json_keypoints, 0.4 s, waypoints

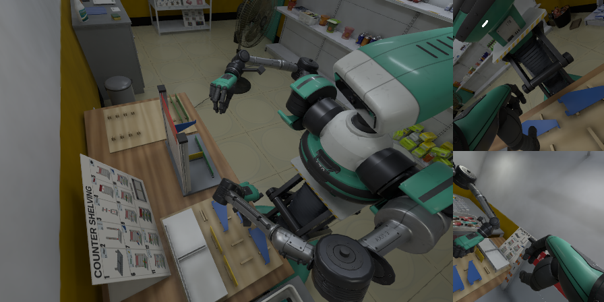R 296 -358 1093, 34 39 -85, 76 42 50, 21, tips 15 29 125, 24 65 125, 6 65 125, -10 40 66, -22 39 59. L 310 -67 851, -4 -6 -100, 100 6 -5, 32, tips 15 -14 109, 15 -80 109, 6 -44 74, -10 -40 66, -22 -39 60. Base. Camera 603 199 1582, -35 -56 -75, -89 44 9
{"right": {"points": [255.7, -404.8, 1195.3, 280.8, -366.2, 1082.5, 312.0, -348.8, 1103.0], "thumb": [15.5, 28.8, 124.5], "index": [24.1, 64.7, 125.1], "middle": [6.2, 65.3, 125.4], "ring": [-9.7, 40.4, 66.2], "little": [-21.6, 39.1, 59.3]}, "left": {"points": [315.1, -59.6, 971.1, 336.0, -64.9, 850.2, 283.8, -68.2, 852.7], "thumb": [15.3, -14.2, 108.9], "index": [15.4, -79.6, 109.3], "middle": [6.2, -43.6, 74.0], "ring": [-9.9, -40.0, 66.0], "little": [-21.6, -38.9, 59.8]}, "base": [0.0, 0.0, 0.000]}

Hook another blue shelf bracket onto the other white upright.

{"right": {"points": [255.4, -404.6, 1195.4, 280.6, -365.8, 1082.8, 311.6, -348.5, 1103.2], "thumb": [15.5, 29.0, 124.5], "index": [24.0, 64.2, 125.2], "middle": [6.2, 65.4, 125.4], "ring": [-9.7, 40.4, 66.3], "little": [-21.4, 39.2, 59.3]}, "left": {"points": [310.2, -109.5, 918.7, 336.2, -113.7, 798.8, 284.6, -104.5, 798.7], "thumb": [15.3, -14.0, 108.6], "index": [15.2, -78.9, 110.1], "middle": [6.2, -43.7, 73.9], "ring": [-10.0, -40.2, 65.6], "little": [-21.2, -39.0, 59.5]}}
